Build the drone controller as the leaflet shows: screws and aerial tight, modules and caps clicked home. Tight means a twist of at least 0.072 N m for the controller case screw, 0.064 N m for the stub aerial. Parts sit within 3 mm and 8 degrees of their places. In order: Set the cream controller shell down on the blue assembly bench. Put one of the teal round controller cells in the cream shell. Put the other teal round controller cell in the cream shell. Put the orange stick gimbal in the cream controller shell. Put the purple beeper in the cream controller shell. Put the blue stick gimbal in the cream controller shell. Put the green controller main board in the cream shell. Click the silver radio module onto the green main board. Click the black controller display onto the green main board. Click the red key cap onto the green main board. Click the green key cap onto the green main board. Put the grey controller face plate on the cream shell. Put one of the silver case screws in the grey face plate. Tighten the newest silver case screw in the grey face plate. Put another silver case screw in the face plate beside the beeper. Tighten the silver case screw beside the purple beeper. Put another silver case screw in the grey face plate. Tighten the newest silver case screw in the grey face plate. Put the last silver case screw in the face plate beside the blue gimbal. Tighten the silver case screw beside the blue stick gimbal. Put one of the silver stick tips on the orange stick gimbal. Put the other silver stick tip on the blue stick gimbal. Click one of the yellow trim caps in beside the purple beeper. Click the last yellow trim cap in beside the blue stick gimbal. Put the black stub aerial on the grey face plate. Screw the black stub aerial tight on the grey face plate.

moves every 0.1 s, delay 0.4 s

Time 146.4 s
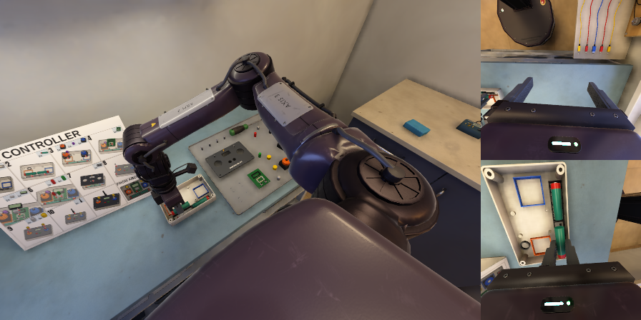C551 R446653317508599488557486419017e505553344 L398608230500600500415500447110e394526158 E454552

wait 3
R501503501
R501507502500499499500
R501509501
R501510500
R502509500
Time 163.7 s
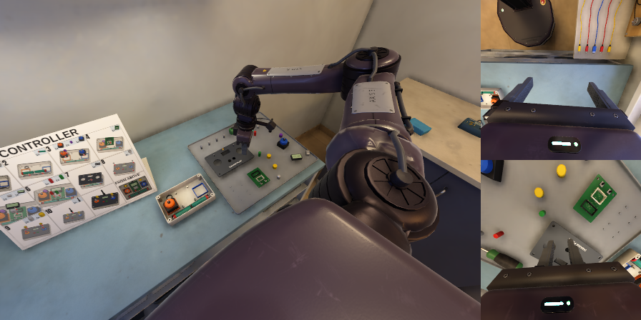C551 R505645379499600500474500403027e564550343 L398606230500600500415500447110e394525158 E454552

R546500537500517500500e487498505
R539508532501515500500
R530514525501511499500
R518516512501506499500
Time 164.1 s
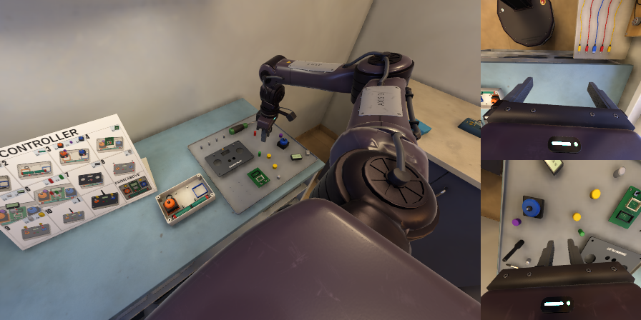C552 R526645396499600500450500414027e568551341 L397606231500600500415500447110e393525158 E454552

R506513503
R501507499
R500501499500500500500
R500499499
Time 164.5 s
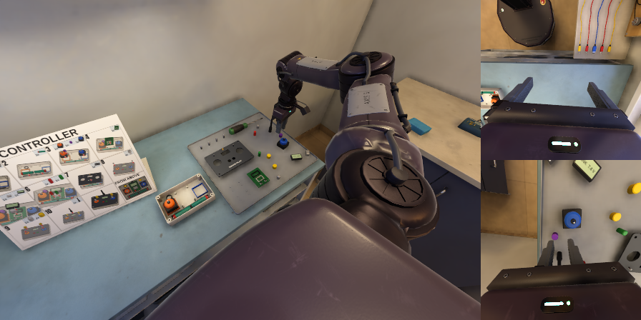C552 R543649411500600499432499427027e561553344 L397606230500600500415500447110e393525158 E454552

hold
hold
hold
R499498497
